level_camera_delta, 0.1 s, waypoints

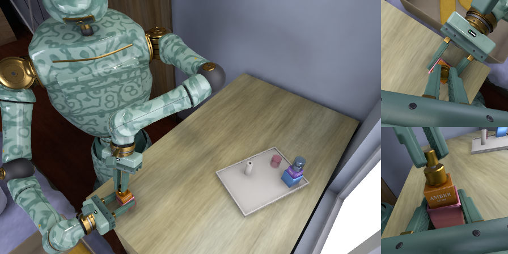R -214 744 403, 70 21 68, 70 0 -72, 46. L -216 666 401, -15 91 -40, -93 1 36, 14. Base. Camera 1542, 0 71 70, 100 0 0

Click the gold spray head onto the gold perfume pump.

R500502500500501500492 L500500500501499500523 B500500500
